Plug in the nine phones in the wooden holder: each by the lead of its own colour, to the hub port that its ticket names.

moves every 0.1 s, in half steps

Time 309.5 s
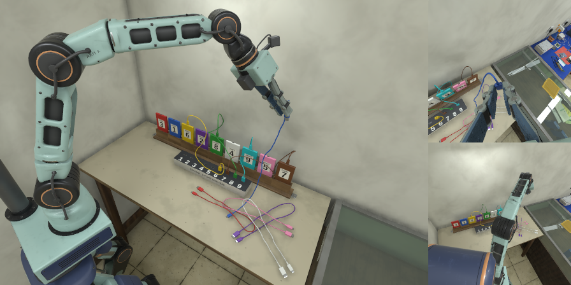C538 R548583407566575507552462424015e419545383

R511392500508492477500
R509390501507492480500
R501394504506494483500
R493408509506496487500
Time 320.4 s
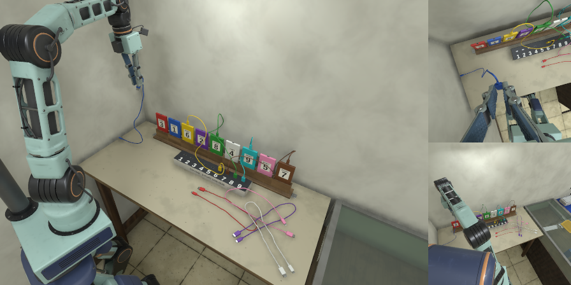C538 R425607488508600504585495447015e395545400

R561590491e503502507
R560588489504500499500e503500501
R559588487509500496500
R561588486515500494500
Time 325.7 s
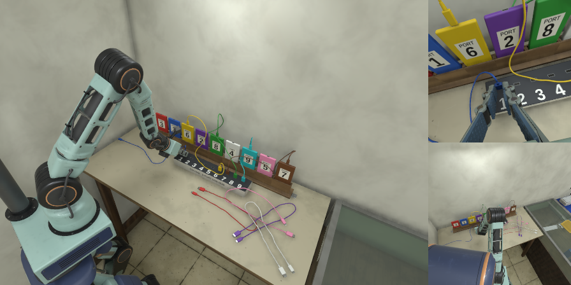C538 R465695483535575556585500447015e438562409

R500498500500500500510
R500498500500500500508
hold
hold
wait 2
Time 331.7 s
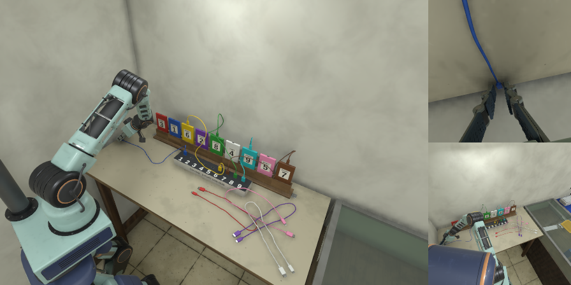C538 R377707525437571532454500411020e431591445

R500502500500500500480
hold
hold
hold
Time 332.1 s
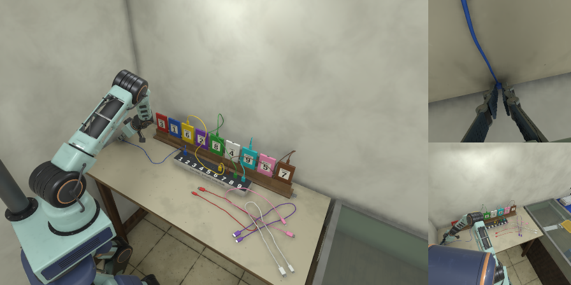C538 R377707525437571532454500411011e431591445

hold
hold
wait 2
R503480501
R504458500
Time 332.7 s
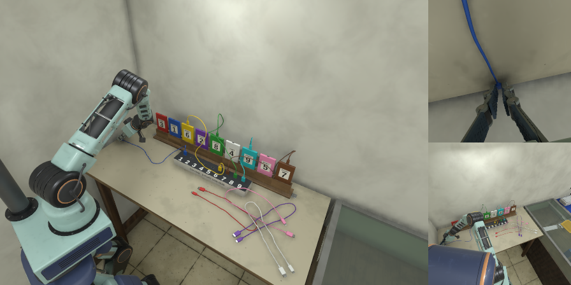C538 R377706525437571532454500411011e431590445

R506434498503498497500
R507418497504496494500
R507406497508494488500
R507400497511492485500
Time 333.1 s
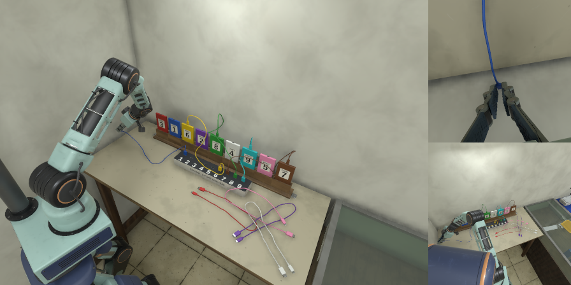C538 R379689525440572534456506410011e426577438

R507398495514490481500
R509398496517488478500
R512398497518488475500
R514404497517486474500
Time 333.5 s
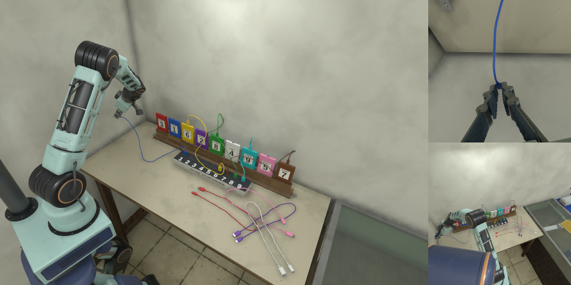C538 R381667524449577539466524409011e417561425

R520406496517486474500
R524412495517486472500
R530416494516484470500
R535422495514484471500
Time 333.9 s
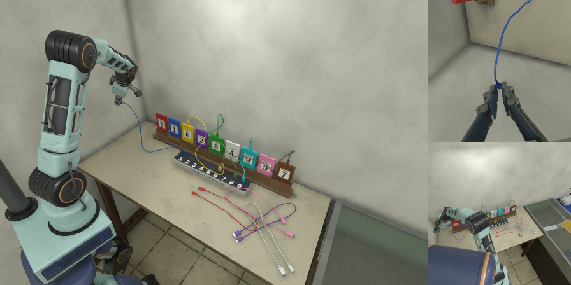C538 R387647523461581545483541411011e408551413

R541428494512484471500
R545434493511484470500
R547438494511484468500
R550440495509484468500
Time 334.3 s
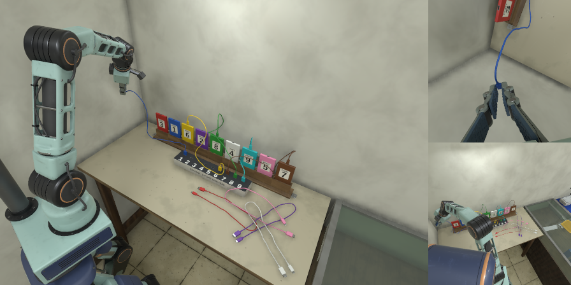C538 R396632522474584549505551414011e404547405

R556444495507484469500
R560450493504484468500
R562454492504482468500
R563456492503482469500
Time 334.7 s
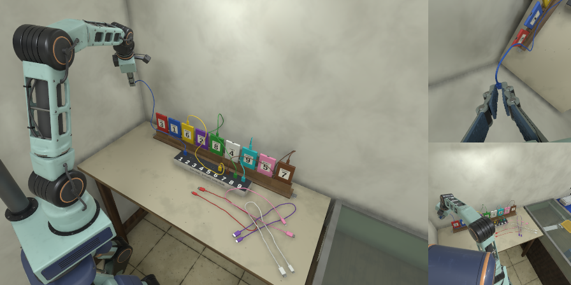C538 R409620521488586550528551419011e402545400

R568460492503482469500
R570464491500482468500
R572470491500482468500
R578476490500482468500
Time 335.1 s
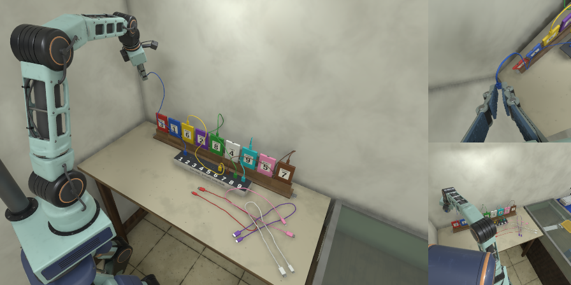C538 R424612519501587550551543425011e402545399

R582488491502482467500
R581504493503482469500
R577530493503482469500
R568554492502484467500
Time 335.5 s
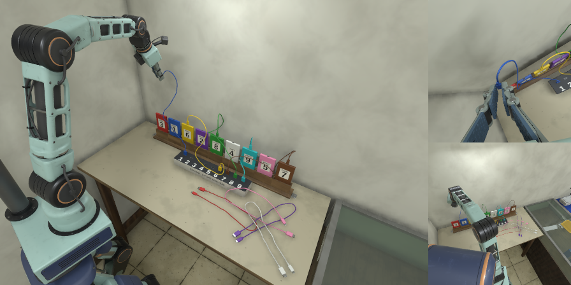C538 R442614517514584553569529434011e404545398

R550576495502486467500
R533592497502486467500
R519604499503488469500
R509604501501490471500
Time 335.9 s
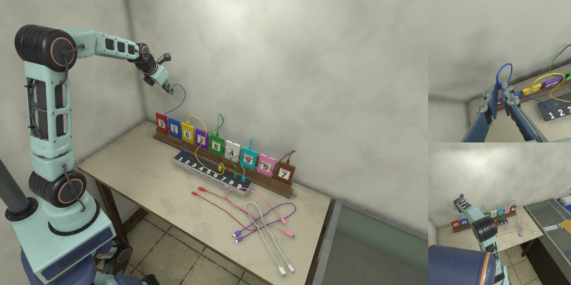C538 R450633517528578556581512443011e404545400

R499600503502492478500
R495600504501494482500
R494590502501496487500
R494574502500498494500
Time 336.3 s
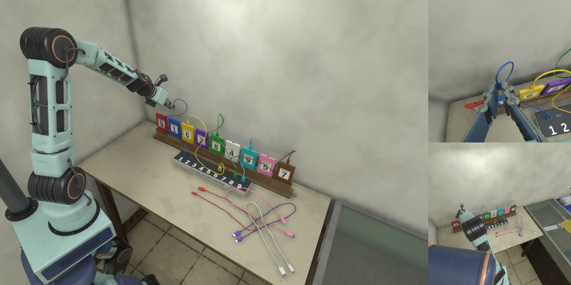C538 R450653517536572559585501447011e397549411

R498554501
R503536501
R499520498
R499508498
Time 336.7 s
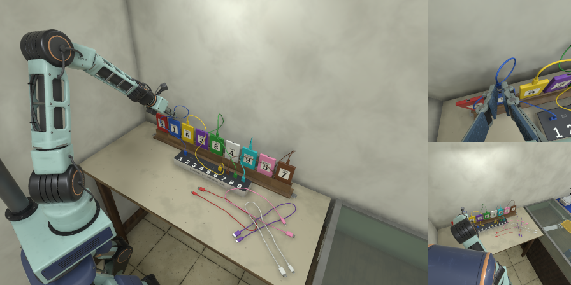C538 R450662517536572559585500447011e391553419

hold
hold
R496506500
R493512499
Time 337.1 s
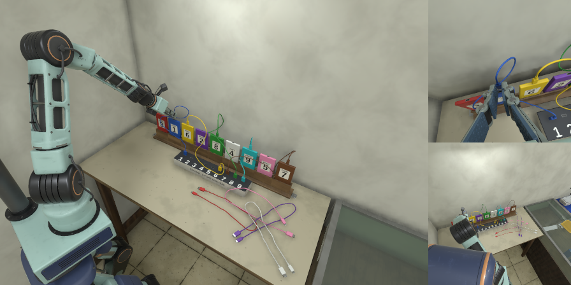C538 R450663517536572559585500447011e391553420

R496514500
R498510501
R500510500
R500514500
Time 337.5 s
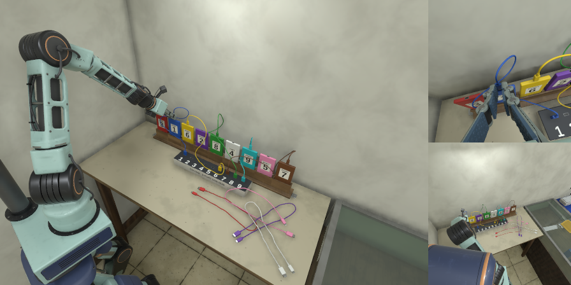C538 R449665517536572559585500447011e388554422

R500512500
hold
hold
hold
R497514499
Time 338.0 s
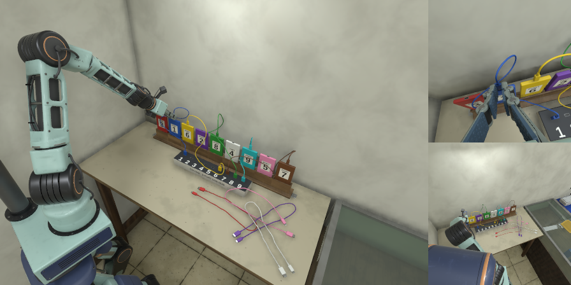C538 R449665517537572559585501447011e387555422

R497520499
R497526499
R499530498
R499528498
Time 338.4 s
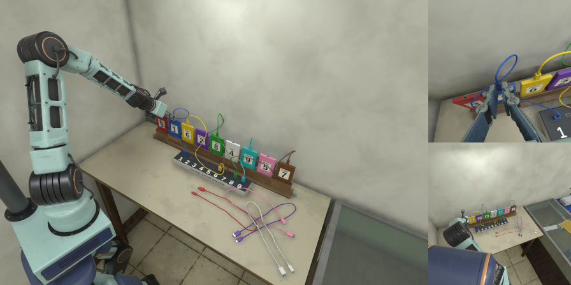C538 R449666517537571560585501447011e385556424

R499526496
hold
hold
R499518498
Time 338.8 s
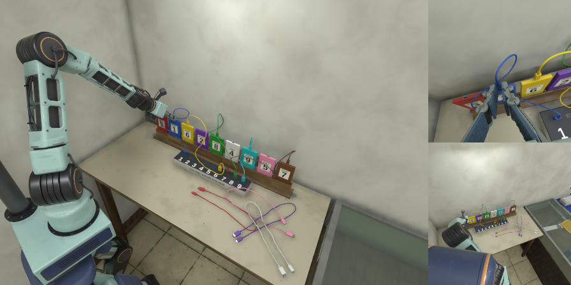C538 R449666517537570561585501447011e384557425

R499510498
R500504500
R500500500
hold
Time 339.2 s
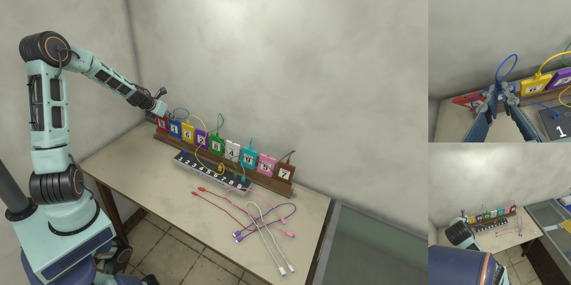C538 R449666517536572559585500447011e387555423

hold
R500500500500498500513
hold
hold
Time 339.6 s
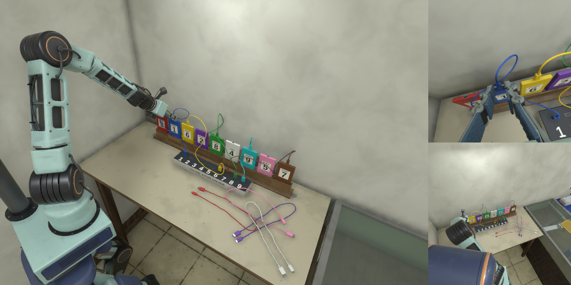C538 R449666517536572559585501448024e388555423

hold
hold
hold
R494488491
R489476478
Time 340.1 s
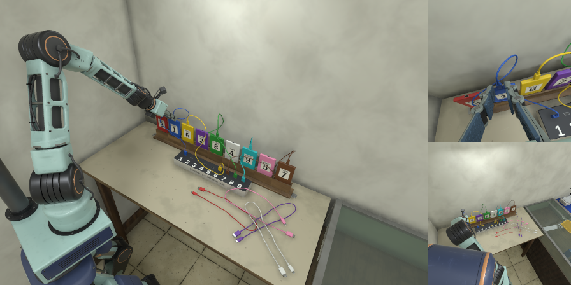C538 R448664516536572559585501448024e388554421

R491466456496504501500
R500466440493508503500
R515478436488514507500
R524496443485516510500
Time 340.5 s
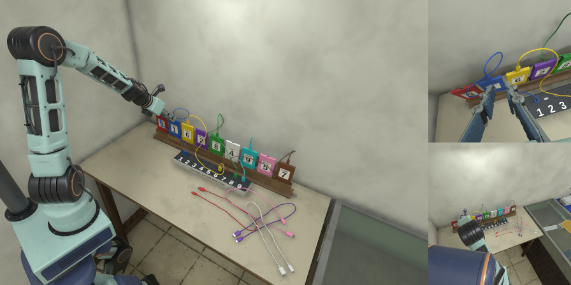C538 R450659503537577552581500442024e393548409

R532504446484518513500
R534508445481522516500
R537512448480524519500
R539516452480526521500
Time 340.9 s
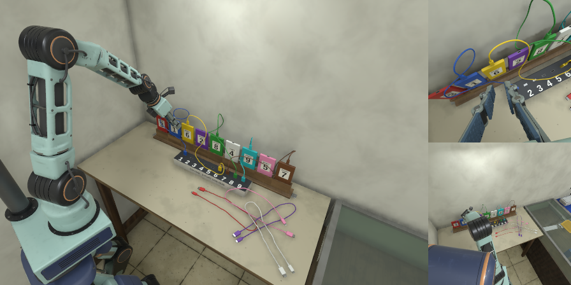C538 R458661492534588534570500429024e402547404

R538516455481526523500
R535512458481524523500
R534512461483524522500
R532512461484526524500
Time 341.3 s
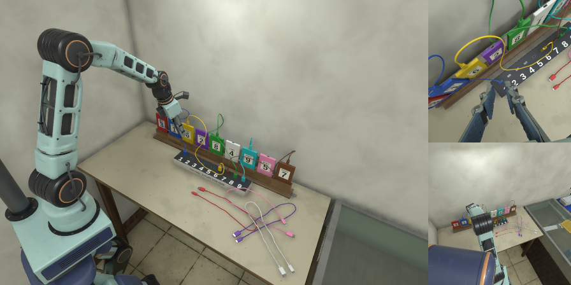C538 R465664483523596516556500417024e410549407

R534512461484526526500
R536512460486524525500
R536512460488526524500
R534512462489526526500
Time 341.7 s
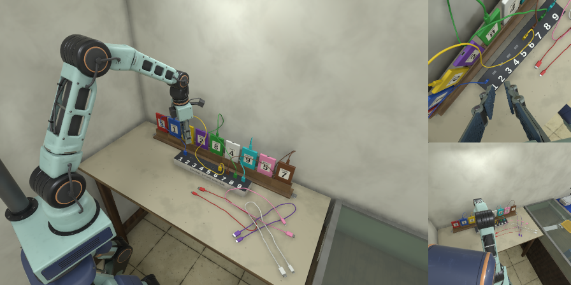C538 R473666475506600503538500408024e419554412

R534514462489526526500
R534514461492526527500e561530506
R532512461493524526500
R533512459496524527500
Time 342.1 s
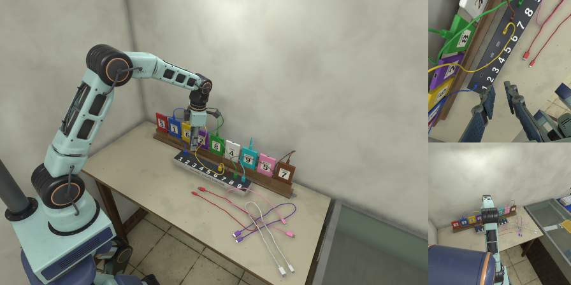C538 R480669466485599497520500402024e431560414

R534514461496526527500
R535516458496526527500
R534516456499524529500
R537516453500526528500
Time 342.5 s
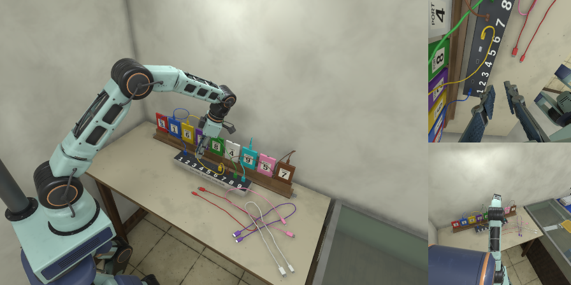C538 R488672457464593500501500400024e445569413

R537516453500526528500
R536516451501526530500
R536518451505524528500
R539522446507524527500
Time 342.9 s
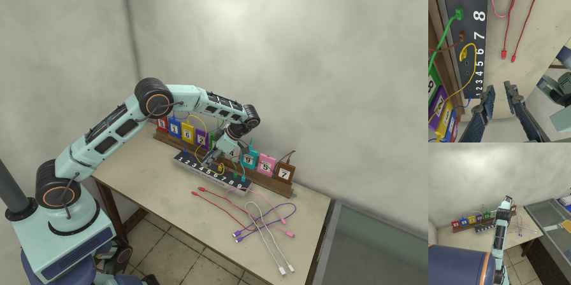C538 R496676447446583510482500402024e458580408

R540528445507526527500
R538544444507526527500
R533558448508524525500
R520568464508520520500
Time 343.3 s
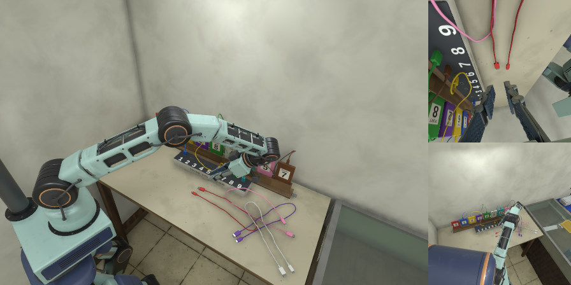C538 R504686435434570526463500407024e472597398

R507570480506516515500
R498560494504510509500
R496544501
R499522503
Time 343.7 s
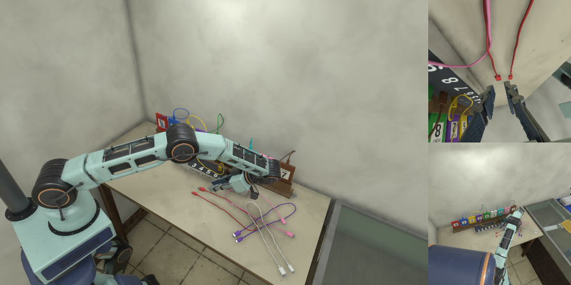C538 R504698434431565532458500409024e477608394

R498506501
hold
hold
R488506507
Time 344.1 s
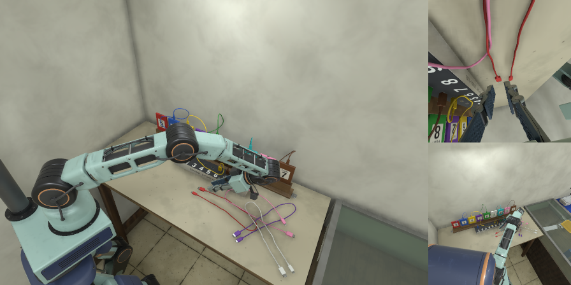C538 R503698434432566532458500409024e477608394

R474514515
R465522520
R465528520
R473528517
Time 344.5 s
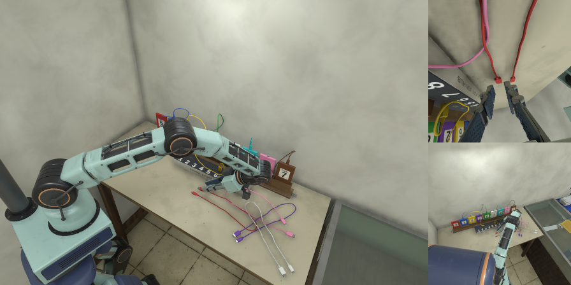C538 R496703438431566532458500409024e476605397

R481528512
R491522504
R496516501
R500508500
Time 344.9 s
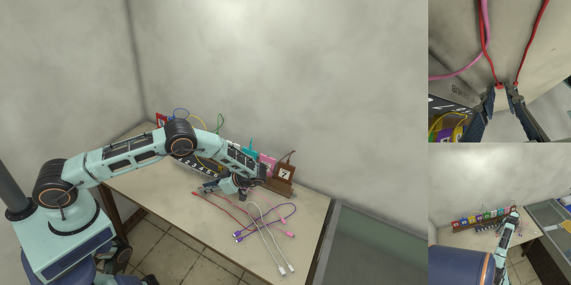C538 R494707439431566532458500409024e476606398

hold
hold
R500502500501500497476
hold
R500502500500500500500
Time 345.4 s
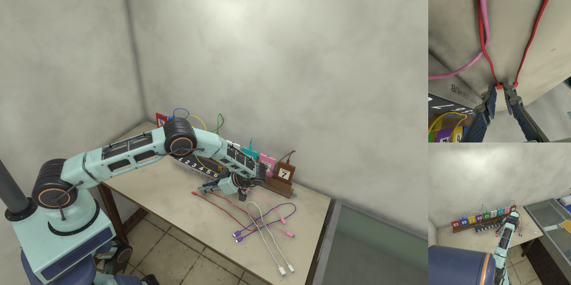C538 R494707439432566532458500409016e475606398

hold
hold
hold
hold
hold
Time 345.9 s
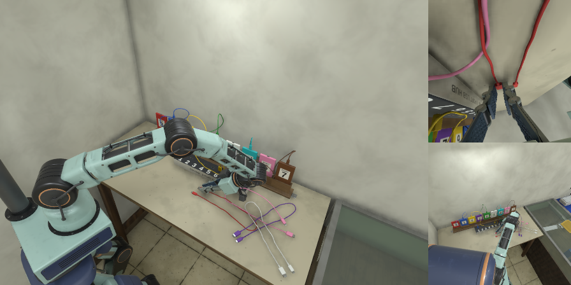C538 R494707439432566532458500409015e476606398

R505482496
R511462491
R520436485501498497500
R523422482503498497500
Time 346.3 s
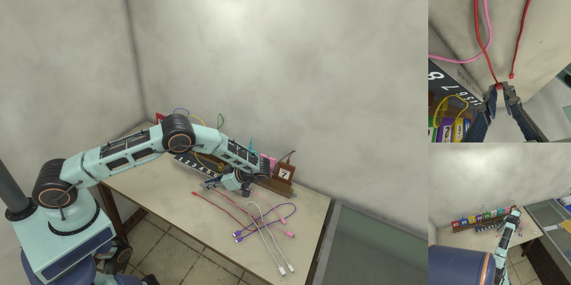C538 R497697437433567532459502409015e475602396

R525410481504498494500
R527404481505500491500
R526400479506500487500
R526402479508502482500
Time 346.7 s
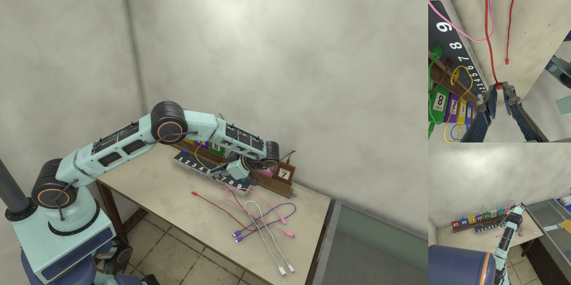C538 R503676433439571535459509409015e470589392

R524402480507504475500
R524402480506506472500
R522402480507506469500
R522402480506506467500
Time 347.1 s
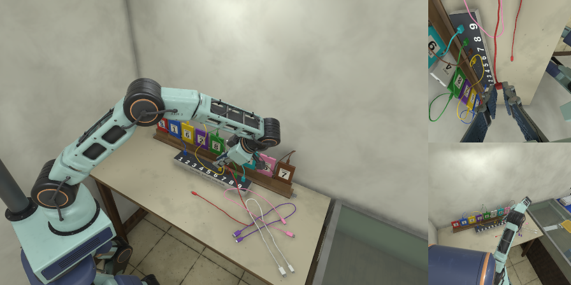C538 R508655428457580541458523412015e458571386

R519404482506506465500
R517406483506506465500
R513408484504506466500
R514404486501508465500
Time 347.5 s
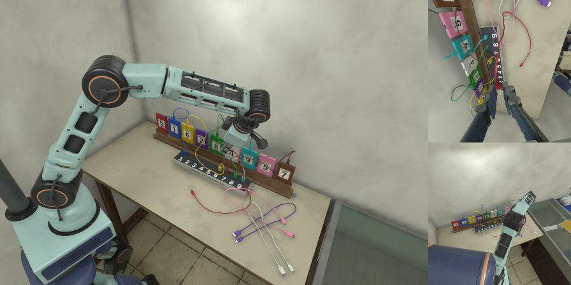C538 R512634425482587546462537415015e442556382

R512400487498508464500
R511398489497508467500
R507398491494506470500
R506396493490506474500
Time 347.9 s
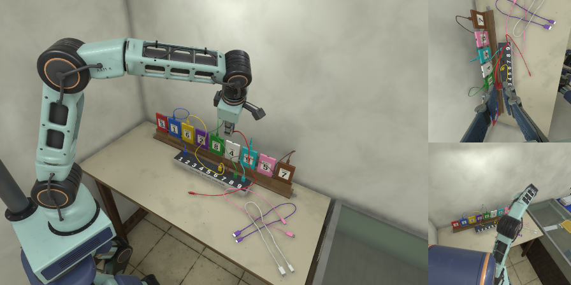C538 R514612422506590544468543416015e424547380

R506394493488504475500
R505398496487502477500
R504396494487502477500
R503396497486500476500
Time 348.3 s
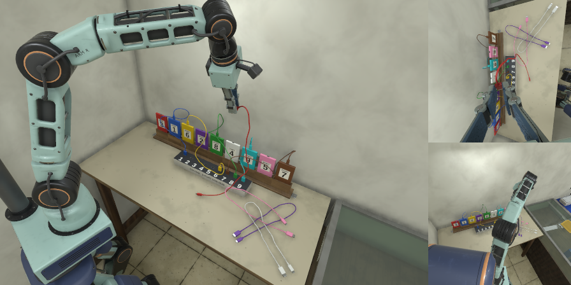C538 R515589421523591535473540412015e416544380

R503398497487498473500
R502398495486496471500
R502402495489496468500
R500404496490496465500
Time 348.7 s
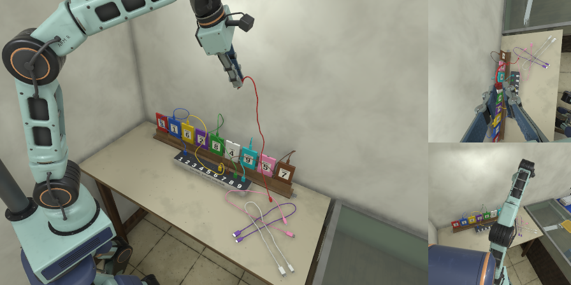C538 R516567420543586527485537408015e410543380

R498408494492494464500
R495408493490494465500
R487418490489492472500
R482434492488490481500
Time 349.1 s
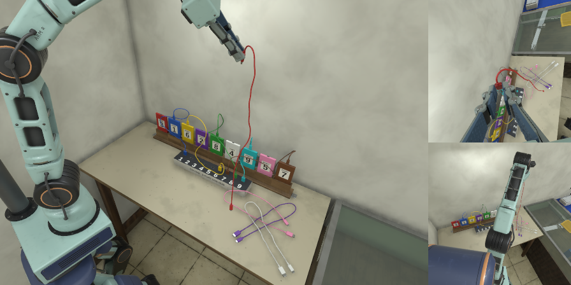C538 R514548419560576524498532405015e402542378

R482452492489492489500
R484470493492494497500
R492486497496496500500
hold
